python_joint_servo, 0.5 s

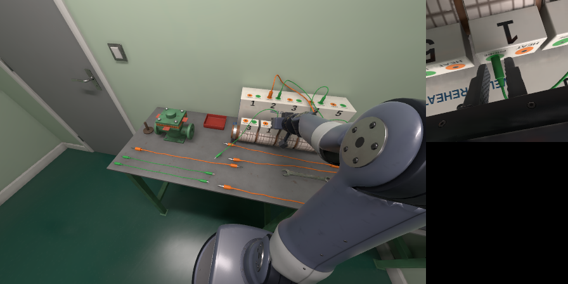R joints 8 18 101 52 18 -61, 590 -19 1009, 76 14 -63, -18 98 1, 23. Torso joints 429. Base. Head 12 48. Camera 18 170 1453, 65 14 -74, 21 -98 0
arm.servo_j([0.141, 0.313, 1.764, 0.900, 0.322, -1.072])
arm.gripper.move(0.023)
torso.move(0.429)
base.move(0.000, 0.000, 0.000)
head.move(0.209, 0.838)

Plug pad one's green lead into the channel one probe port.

arm.servo_j([0.058, 0.127, 1.816, 0.252, 0.481, -0.331])
